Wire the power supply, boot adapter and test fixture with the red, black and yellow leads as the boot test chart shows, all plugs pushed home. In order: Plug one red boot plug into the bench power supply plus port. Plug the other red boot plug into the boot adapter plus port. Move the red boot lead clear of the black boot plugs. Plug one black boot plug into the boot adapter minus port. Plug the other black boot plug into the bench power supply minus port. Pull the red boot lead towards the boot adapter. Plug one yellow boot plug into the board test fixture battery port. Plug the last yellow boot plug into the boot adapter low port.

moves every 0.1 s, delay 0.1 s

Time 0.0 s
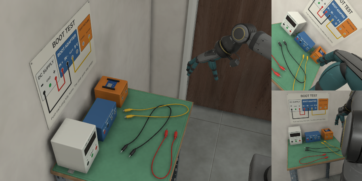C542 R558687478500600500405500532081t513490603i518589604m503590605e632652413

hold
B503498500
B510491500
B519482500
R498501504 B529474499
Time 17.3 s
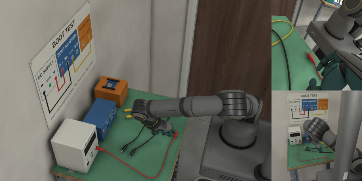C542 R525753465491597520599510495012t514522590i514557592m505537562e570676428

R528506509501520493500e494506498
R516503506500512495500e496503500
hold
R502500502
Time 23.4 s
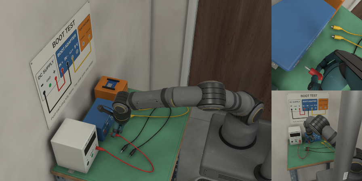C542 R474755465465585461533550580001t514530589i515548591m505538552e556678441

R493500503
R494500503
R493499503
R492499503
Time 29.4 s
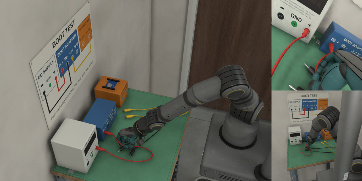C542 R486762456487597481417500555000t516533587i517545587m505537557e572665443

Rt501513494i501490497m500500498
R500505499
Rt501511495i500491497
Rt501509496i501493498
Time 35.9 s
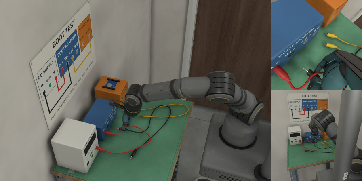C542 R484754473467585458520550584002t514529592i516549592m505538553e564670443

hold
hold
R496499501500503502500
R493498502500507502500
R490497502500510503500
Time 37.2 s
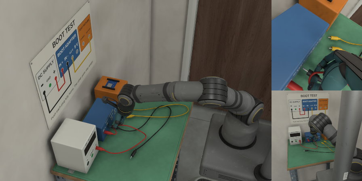C542 R476754475459583463529551581002t514529592i516549592m505538553e558675443

R490500503
R488499502
R487498502
R488498501i505477482
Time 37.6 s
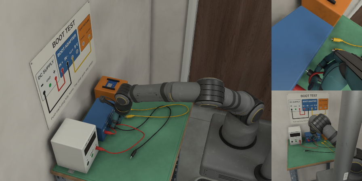C542 R473754476459583463529550581002t513529592i515549593m505538553e555677443

R490498501
R492499501
Rt508526481i506475480
hold
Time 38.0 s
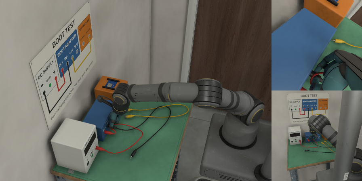C542 R471754476459583463529550581001t511530592i515550593m505538553e554678444

hold
R499500500
R502500501
hold
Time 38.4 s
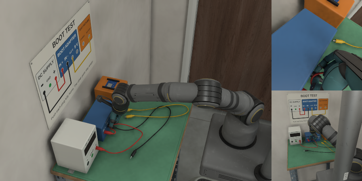C542 R471754476459583463529551581001t510530592i515550594m505538553e554678444

R501500501i506475480
Rt507519487i504481485m500500502
Rt505506495i501494494m500499506
Rt504495499i499505497m500499507
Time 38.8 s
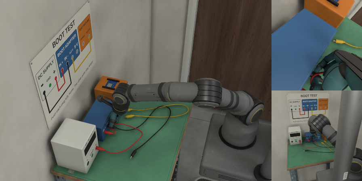C542 R471754477459583463529551581001t511530592i515549594m505538554e555677444

Rt504493500i499506498m500500505
Rt503493500i499507499m500500504
Rt503495499i500503500m500500502
hold
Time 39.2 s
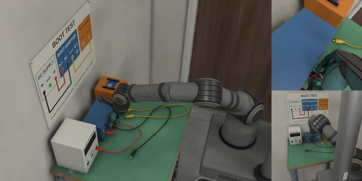C542 R472754476459583463529551581009t513524591i515555591m505537561e555677444

R500499501t502497499i500501500m500500501
R506494502
R513488503500499500500
R519485501502496500500
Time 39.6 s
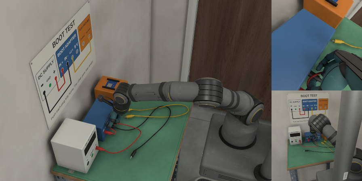C542 R473753477459583463528551581014t515520590i515557591m505536562e555677444

R520486498504491499500t501500501
R518490491507482499500e521486493
R516493486510474499500t499502501
R515497481512468499500
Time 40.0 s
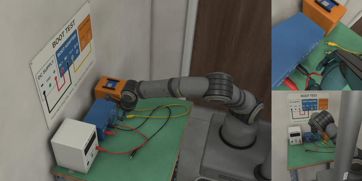C542 R480749475465586462516545588014t516520591i515557591m505536562e562671443

R515499479513465499500
R516502476513464500500
R517504474513464501500
R516506475513465503500
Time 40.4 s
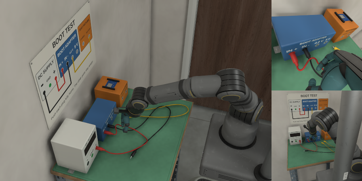C542 R486749465483592466472529591013t515521591i515557591m505536562e573665441

R515507478512465506500
R514509481511465507500
R514509481510465508500
R513510482509468507500
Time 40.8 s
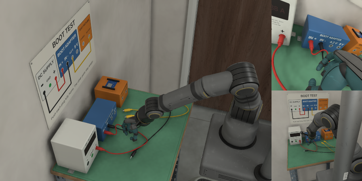C542 R492752458489596474433512573013t515521591i515557591m505536562e580660443

R512509483508472507500
R510508487506478505500
R508505490504483504500
R504503495502490502500
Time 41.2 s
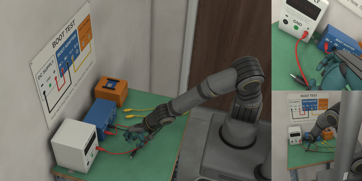C542 R495755452490597479414501551013t515521591i515557591m505536562e583658446

R502501498
hold
R500500500500500500500
hold
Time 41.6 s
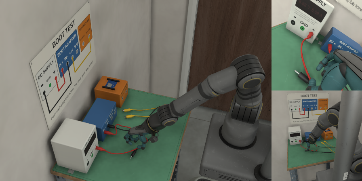C542 R496755452490597480412500547013t515521591i515557591m505536562e584658447

hold
R498506498
R497512496500501500500
R496515494
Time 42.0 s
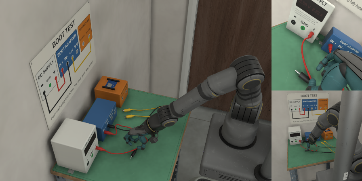C542 R495757451489597480412500547013t515521591i515557591m505536562e582659445

R497515495t500502500i500498501
R498514497t500504498i500497499m500500499
R499512499t500502499i500499500m500501500
R500508500t500504499i501496499m500500499
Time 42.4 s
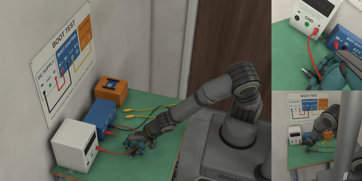C542 R495762449489597480412500548009t515524590i515555591m505537562e579661443

Rt500508497i501492497m500500497
Rt500499500i500499500m500500501
Rt500499501i500500501
Rt500500501i500498500m500500501
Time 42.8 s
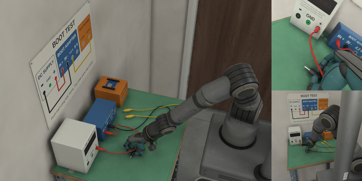C542 R495764449489597480412500548006t515526589i515552591m505537562e578662442

Rt501511495i502488494m500500498
Rt503520488i504481488m500500497
Rt503521487i504482488m500500497
Ri504481488m500500497
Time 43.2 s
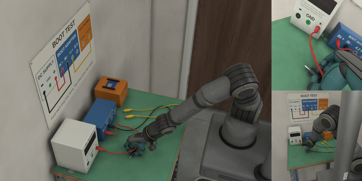C542 R495764449489597480412500548001t516529589i515549590m505537559e578662442

Ri504481487
Rt502521487i504480486m500500497
Rt502520487
hold
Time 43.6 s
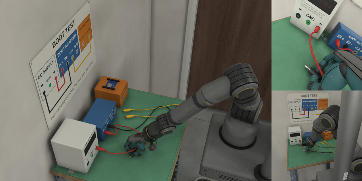C542 R495764449489597480412500548000t516530590i516549591m505537556e578662442

R500498501i504480484m500500498
R499492501
R499485500500501500500
R497482497499504499500m500501498
R494482495497509497500
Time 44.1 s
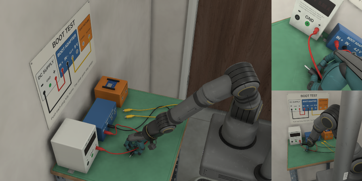C542 R494760449489597480413500549000t516530590i516549591m505537554e581661442

R488484491495516494500t503522485i505478484
R483484487493523492500
R480485482491527491500
R478485480490530491500
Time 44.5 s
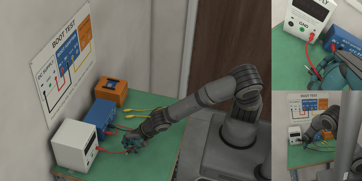C542 R491755446491597477422508562001t516530590i515548592m505538553e581662439

R478488480489531491500
R478492480489531491500t503523484
R479497480488531493500
R479501480487531495500
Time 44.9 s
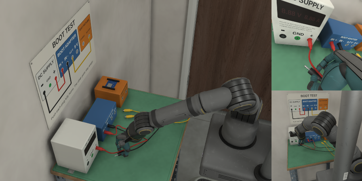C542 R483751438491594467452525584001t516530590i515548592m505538552e574669432

R480504481486531497500
R480507482486530497500
R482507485487526498500
R484507489489522498500
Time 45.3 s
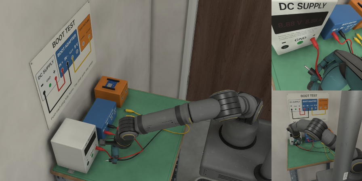C542 R474752430480588457493543590001t516530590i515548592m505538552e563680429

R484507494493514499500
R484506499496507500500
R488504501
hold
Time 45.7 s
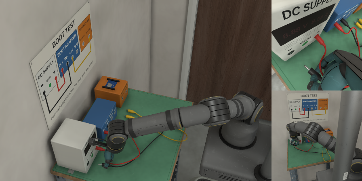C542 R468755428473584453508550586001t516530590i515548592m505538552e558685430

hold
hold
hold
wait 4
R496500500500506499500
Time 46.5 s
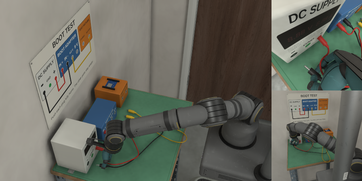C542 R468755428473584453508550586001t516530590i515548592m505538552e557685431

R492500499500511499500
R488500499500515499500
R488500499500514500500
R488500500500510500500
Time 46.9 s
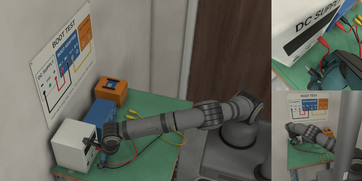C542 R464755427467585458521550584001t516530590i515548592m505538552e554690431

R489499502
R491499503
R492500503
R493500503
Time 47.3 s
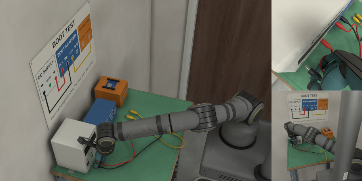C542 R461755428465585460525550583001t516530590i515548592m505538552e551693433

R493500503
R491499503
R489499503
R488499503
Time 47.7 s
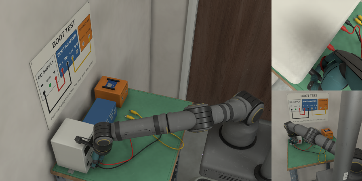C542 R458755428465585460525550583001t515530590i515548592m505538552e547697435

R487499503
R489499502
R490499502
Rt504523484i506477482
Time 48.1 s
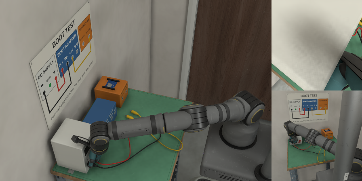C542 R456755429465585460526550583000t514530590i515549592m505538552e544701439

hold
hold
R498500501
R502500501
